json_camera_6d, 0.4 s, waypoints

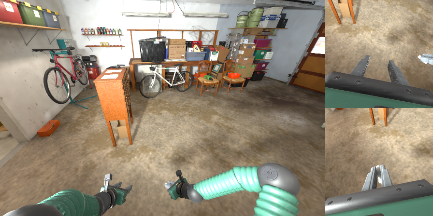R 36 482 751, -43 38 82, 76 -33 56, 13. L -204 428 654, 14 31 94, 98 11 -18, 54. Base. Head -10 30. Camera 1526, 0 -86 -50
{"right": {"position": [0.036, 0.482, 0.751], "rotation": [-0.479, -0.864, 0.153, 0.765, -0.326, 0.556], "gripper": 0.013}, "left": {"position": [-0.204, 0.428, 0.654], "rotation": [0.162, -0.943, 0.290, 0.977, 0.111, -0.184], "gripper": 0.054}, "base": [0.000, 0.000, 0.000], "head": [-0.176, 0.525]}

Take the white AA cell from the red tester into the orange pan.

{"right": {"position": [0.036, 0.482, 0.750], "rotation": [-0.480, -0.864, 0.151, 0.765, -0.328, 0.555], "gripper": 0.000}, "left": {"position": [-0.204, 0.428, 0.653], "rotation": [0.161, -0.944, 0.289, 0.977, 0.111, -0.184], "gripper": 0.054}, "base": [0.067, 0.000, -0.002], "head": [-0.177, 0.525]}
